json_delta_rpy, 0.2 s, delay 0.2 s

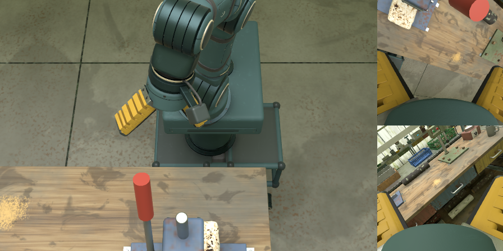R 484 -298 1239, 49 87 -7, 81 -48 -33, 87. L 133 529 1502, 21 29 -93, 91 28 30, 87. Camera 67 937 2232, 2 -49 -87, -100 -1 -2

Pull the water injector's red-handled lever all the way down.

{"left": {"position": {"x": 7.4, "y": 11.4, "z": -0.6}, "rotation": {"roll": 4.1, "pitch": 6.1, "yaw": -3.9}}}
